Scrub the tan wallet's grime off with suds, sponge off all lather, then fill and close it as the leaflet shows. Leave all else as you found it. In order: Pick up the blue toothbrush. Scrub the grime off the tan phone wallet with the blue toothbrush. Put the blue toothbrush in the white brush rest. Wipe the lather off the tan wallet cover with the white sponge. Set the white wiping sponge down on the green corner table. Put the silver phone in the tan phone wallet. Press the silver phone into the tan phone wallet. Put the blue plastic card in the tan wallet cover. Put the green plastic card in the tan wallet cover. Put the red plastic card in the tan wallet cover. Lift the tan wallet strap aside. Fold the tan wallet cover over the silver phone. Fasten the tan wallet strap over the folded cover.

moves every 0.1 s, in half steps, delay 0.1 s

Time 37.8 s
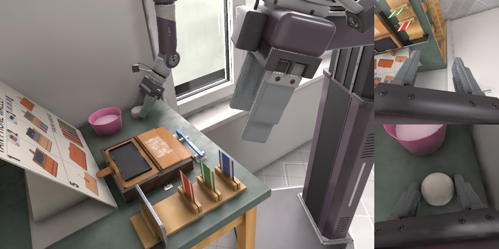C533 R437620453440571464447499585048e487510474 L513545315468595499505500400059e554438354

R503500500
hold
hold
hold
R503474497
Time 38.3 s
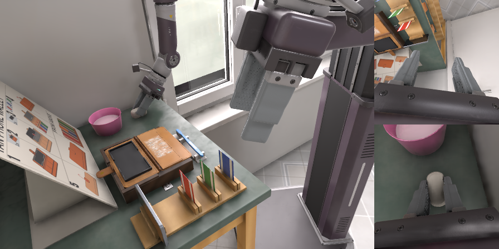C533 R437620453440571463447499585027e487511475 L513545315468595499505500400059e554438354

R506450487500496500500
R514448454497486500500
R526456422496476499500
R531466405496472499500
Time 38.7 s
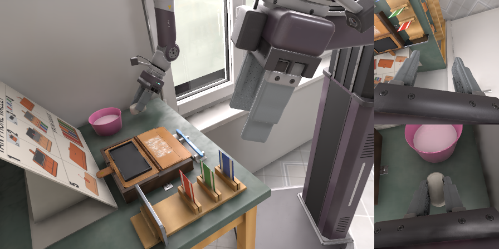C533 R439611446443571459441500581027e486503472 L513545315468595499505500400059e554438354

R533474399496470499500
R535478397499468499500
R535480400500468500500
R535478400500468500500 L503498503
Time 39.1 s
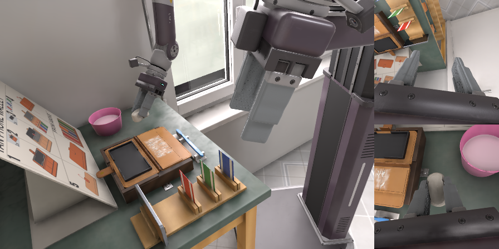C533 R446606425454571447425501566027e488497461 L513545315468595499505500400059e554438354

R535478403501470501500
R530482417501474501500
R523486438501480501500
R514492467501488501500
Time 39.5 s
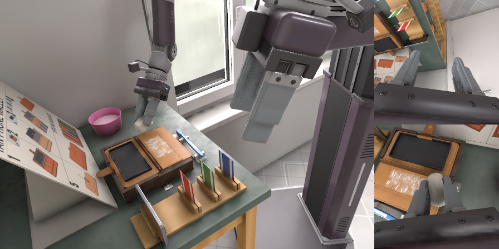C533 R453602405465572440413500550027e491494449 L513545315468595499505500400059e554438354

hold
hold
R501498501
R503500500
